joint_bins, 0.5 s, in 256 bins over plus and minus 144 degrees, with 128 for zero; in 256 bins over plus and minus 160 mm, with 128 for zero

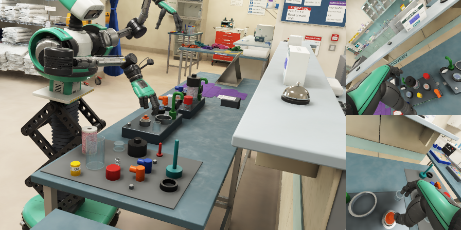R joints 102 58 -99 128 55 -85 115, 469 -167 134, 9 23 -97, 79 -61 -7, 53, tips 15 13 124, 24 81 125, 6 81 125, -10 40 66, -21 39 60. L joints 117 60 -60 107 87 -108 44, 426 252 448, 0 0 -100, -100 0 0, 96, tips 15 12 123, 21 -106 124, 4 -106 125, -13 -107 122, -28 -104 102. Torso joints 275. Base. Camera 818 -1459 575, -18 93 -33, 97 21 8

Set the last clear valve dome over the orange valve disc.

128 141 127 133 128 119 129 141 128 128 128 128 128 128 128 128 128 128 128 128 128 128 128 128 128 128 128 128 128 128 255 128 128 128 128 128 128 128 128 128 128 128 128 128 128 128 129 128 128 128
